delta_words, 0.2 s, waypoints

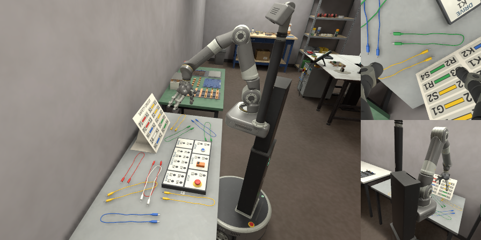R 45 732 1448, -5 100 3, -74 -2 -67, 125, tips 0 -77 176, 30 124 157, 0 72 178, -30 124 157. Base. Camera 1844, 1 51 86, 100 -2 0

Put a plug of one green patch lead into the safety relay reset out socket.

R right 9 down 19 away 7 tipaway 1 cw 8 tipleft 2 close 17t500507500i500500500m500488500r500500500
